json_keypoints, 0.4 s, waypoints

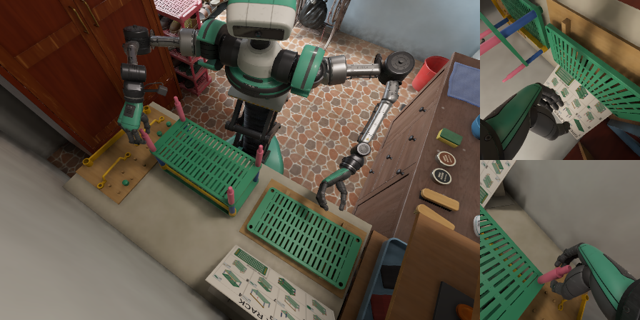R 524 -257 1104, 0 1 -100, 100 9 0, 28, tips 15 25 124, 23 69 126, 7 68 125, -10 41 64, -21 39 57. L 477 459 1014, 91 37 -19, -29 90 33, 34, tips 15 -23 125, 21 -71 125, 4 -71 125, -12 -72 122, -27 -74 109. Base. Camera 822 240 1820, -43 -17 -89, -39 92 1
{"right": {"points": [523.9, -258.4, 1224.0, 500.1, -259.0, 1104.0, 548.3, -254.7, 1104.1], "thumb": [15.4, 25.1, 124.3], "index": [23.5, 68.6, 125.7], "middle": [6.6, 68.3, 124.7], "ring": [-9.8, 41.1, 64.0], "little": [-21.4, 38.9, 57.4]}, "left": {"points": [368.2, 415.1, 1036.8, 469.7, 482.9, 1022.4, 485.2, 434.9, 1004.6], "thumb": [14.6, -22.6, 124.5], "index": [20.6, -71.2, 125.1], "middle": [4.1, -71.1, 125.2], "ring": [-12.4, -71.7, 121.6], "little": [-27.4, -73.9, 109.3]}, "base": [0.0, 0.0, 0.000]}

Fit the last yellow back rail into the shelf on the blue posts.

{"right": {"points": [521.6, -260.9, 1292.3, 498.6, -262.2, 1172.1, 546.7, -258.0, 1172.6], "thumb": [15.6, 24.9, 124.3], "index": [23.4, 68.5, 125.6], "middle": [6.6, 69.3, 125.7], "ring": [-9.8, 40.2, 65.9], "little": [-21.2, 38.9, 58.0]}, "left": {"points": [367.8, 415.2, 1036.9, 469.4, 483.0, 1022.8, 484.9, 434.5, 1004.6], "thumb": [14.6, -22.7, 124.5], "index": [20.6, -72.0, 125.1], "middle": [4.2, -70.7, 125.3], "ring": [-12.3, -71.1, 121.7], "little": [-27.4, -74.0, 109.3]}, "base": [0.4, 0.0, 0.000]}
